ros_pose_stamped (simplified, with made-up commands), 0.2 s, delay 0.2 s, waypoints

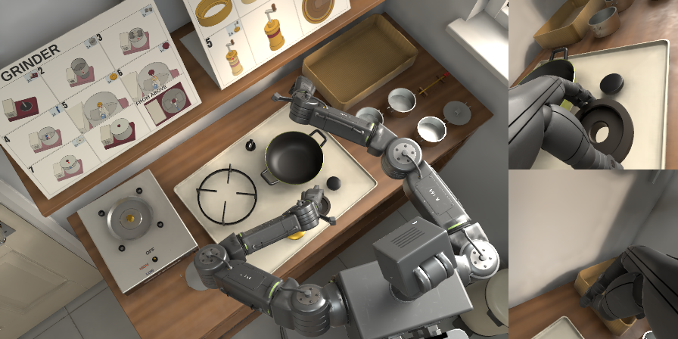R 731 39 272, 36 18 -92, 74 -65 17, 0, tips 8 45 99, 16 34 102, 5 37 56, -8 34 50, -17 34 45. L 407 40 78, -9 -19 -98, -91 41 0, 73, tips 13 3 105, 20 -82 105, 5 -83 105, -8 -34 49, -18 -33 44. Base. Camera -36 372 1629, 37 -10 -92, -28 -96 -1
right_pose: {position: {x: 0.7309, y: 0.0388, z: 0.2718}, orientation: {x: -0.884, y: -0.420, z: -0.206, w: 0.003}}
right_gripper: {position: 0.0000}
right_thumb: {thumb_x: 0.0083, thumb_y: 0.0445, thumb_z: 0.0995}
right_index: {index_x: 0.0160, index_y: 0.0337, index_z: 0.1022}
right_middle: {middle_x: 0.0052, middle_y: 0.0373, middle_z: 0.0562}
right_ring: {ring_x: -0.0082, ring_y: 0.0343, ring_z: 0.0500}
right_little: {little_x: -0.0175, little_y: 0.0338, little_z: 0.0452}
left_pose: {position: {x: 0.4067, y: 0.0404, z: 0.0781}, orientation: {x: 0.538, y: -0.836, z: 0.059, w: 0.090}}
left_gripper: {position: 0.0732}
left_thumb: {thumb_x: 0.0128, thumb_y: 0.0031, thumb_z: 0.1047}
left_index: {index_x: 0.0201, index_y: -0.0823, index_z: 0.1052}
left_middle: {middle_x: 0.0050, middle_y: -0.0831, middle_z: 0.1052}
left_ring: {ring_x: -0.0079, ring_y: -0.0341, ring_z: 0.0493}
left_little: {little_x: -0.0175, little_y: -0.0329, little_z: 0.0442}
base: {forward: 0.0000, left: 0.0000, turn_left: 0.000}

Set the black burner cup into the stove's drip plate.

right_pose: {position: {x: 0.7310, y: 0.0386, z: 0.2718}, orientation: {x: -0.883, y: -0.420, z: -0.210, w: 0.004}}
right_thumb: {thumb_x: 0.0154, thumb_y: 0.0493, thumb_z: 0.0977}
right_index: {index_x: 0.0158, index_y: 0.0362, index_z: 0.1026}
right_middle: {middle_x: 0.0052, middle_y: 0.0366, middle_z: 0.0571}
right_ring: {ring_x: -0.0083, ring_y: 0.0351, ring_z: 0.0500}
right_little: {little_x: -0.0176, little_y: 0.0338, little_z: 0.0457}
left_pose: {position: {x: 0.4286, y: 0.1453, z: 0.1032}, orientation: {x: 0.588, y: -0.802, z: 0.064, w: 0.087}}
left_gripper: {position: 0.0586}
left_thumb: {thumb_x: 0.0138, thumb_y: -0.0270, thumb_z: 0.1049}
left_index: {index_x: 0.0191, index_y: -0.0669, index_z: 0.1064}
left_middle: {middle_x: 0.0051, middle_y: -0.0676, middle_z: 0.1042}
left_ring: {ring_x: -0.0080, ring_y: -0.0351, ring_z: 0.0475}
left_little: {little_x: -0.0172, little_y: -0.0329, little_z: 0.0440}
base: {forward: 0.0000, left: 0.0003, turn_left: 0.000}
